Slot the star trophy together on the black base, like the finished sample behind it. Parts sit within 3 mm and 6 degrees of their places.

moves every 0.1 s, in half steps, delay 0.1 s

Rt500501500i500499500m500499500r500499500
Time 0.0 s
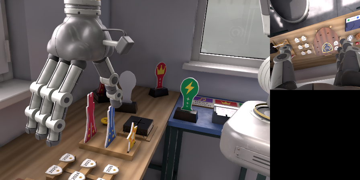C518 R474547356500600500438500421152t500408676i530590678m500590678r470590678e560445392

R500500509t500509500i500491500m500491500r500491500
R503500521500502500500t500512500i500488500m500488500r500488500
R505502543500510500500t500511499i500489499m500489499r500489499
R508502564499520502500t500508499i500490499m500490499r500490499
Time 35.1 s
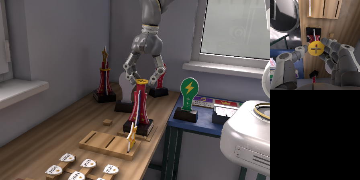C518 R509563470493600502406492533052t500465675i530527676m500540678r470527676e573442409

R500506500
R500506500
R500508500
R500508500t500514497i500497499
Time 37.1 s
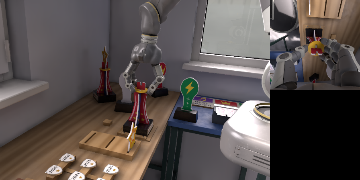C518 R509571470493600502406492533052t500465675i530527676m500540678r470527676e569444412

R500506500
R500506500
R500506500
R500504500
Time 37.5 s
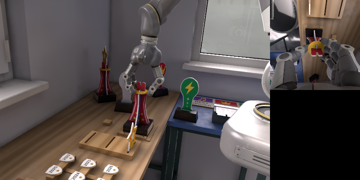C518 R509573470493600502406492533052t500465675i530527676m500540678r470527676e568444412

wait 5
Rt500507499i500499500m500490499r500498500
Rt500500499i500499500m500499500r500499500
Rt500499500i500502500m500501500r500502500
Rt500498500i500503500m500503500r500503500
Rt500497500i500504500m500504500r500504500
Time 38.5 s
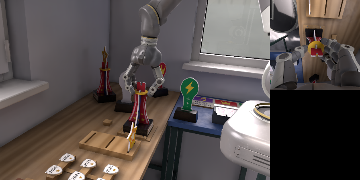C518 R509573470493600502406492533055t500463675i530528676m500542679r470528677e568444412

Rt500492500i500511501m500508500r500512501
Rt500485500i500518501m500512499r500518501
R500498500t500488500i500516501m500507499r500516501
R502488501m500501499
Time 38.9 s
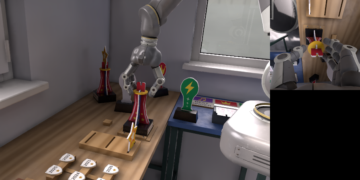C518 R509573470493600502406492533074t500454676i530542677m500551678r470542678e568444412

R502474501t500496500i500505500m500497500r500505500
R500452500
R498436499
R498436495
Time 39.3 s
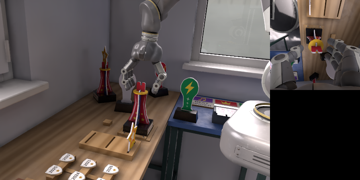C518 R509565470492600502406492533078t500449676i530549677m500550678r470549678e573442409

R498444490t500504500i500496500m500497500r500497500
R493462474t500512500i500488501m500488500r500488500
R489480452t500512500m500488500
R484494429500498500500t500512500i500488500m500488500r500488500
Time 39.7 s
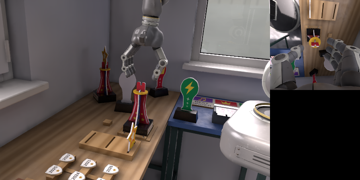C518 R508555467492600502406492533071t500452676i530545678m500546678r470546678e577440406

R480500411501500503500t500512500i500488500m500488500r500488500
R479512409t500512500i500488500m500488500r500488500
R483528415t500512500i500488500m500488500r500488500
R484552429501500503500t500510500i500495500m500495500r500495500
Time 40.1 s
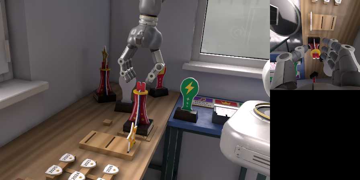C518 R504556446491600503406491533037t500468676i530528678m500529678r470529678e583439399

R487570442t500505500i500495500m500495500r500495500
R491576453t500501500i500499500m500499500r500499500
R492574462t500505498i500495499m500495499r500496499
R495558475501500503500t500502500i500499500m500499500r500499500
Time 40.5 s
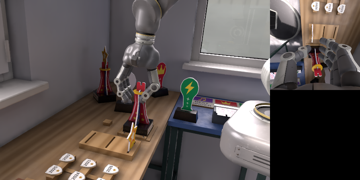C518 R501571434490599503406490533026t500475676i530523678m500524678r470523678e576440400

R497538483t500506498i500497499m500497499r500497499
R498522490t500500501i500501500m500500501r500500501
R498512495t500499501
hold
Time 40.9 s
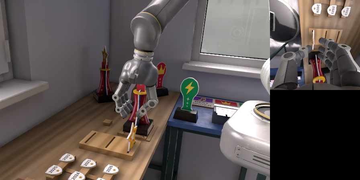C518 R500579431490599504406489533020t500478675i530521678m500522678r470522678e572441401

hold
Rm500500499
hold
hold
R500510500
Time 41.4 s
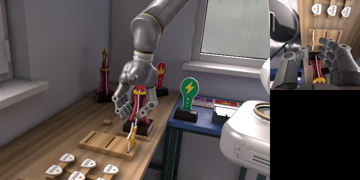C518 R500580430489599504406489533022t500477676i530522678m500522678r470522678e572441401

R500520500
R502534501
R502544501t500504500i500497500m500497500r500495499
R500550500t500505500i500496500m500496500r500494499
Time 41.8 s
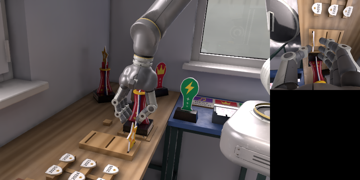C518 R500585431489599504406489533022t500477676i530522678m500522678r470522678e567443403

R500550500t500505500r500494500
R500544500t500505500i500496500m500496500r500495500
R500536500t500505500i500496500m500496500r500495500
R500524500t500505500i500496500m500496500r500495500
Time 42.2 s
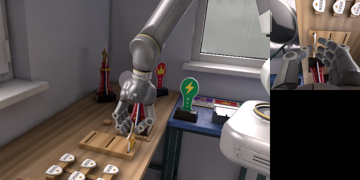C518 R500596431490599504406489533011t500482676i530517678m500517678r470515678e559446406

R500512500t500505500i500496500m500496500r500495500
Rt500505500i500496500m500496500r500495500
R500502500t500501500i500496500m500496500r500495500
Rt500499500i500501500m500496500r500500499
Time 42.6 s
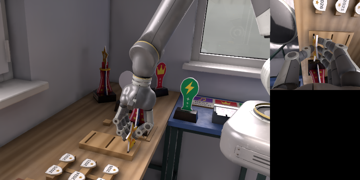C518 R500598431489599504406489533003t500487676i530513678m500513678r470511679e557447407

Rt500501499i500499500m500501500r500498499
Rt500509497i500497499m500499499r500496498
Rt500515494i500493498m500495498r500492498
Rt500518491i500491496m500491496r500490496
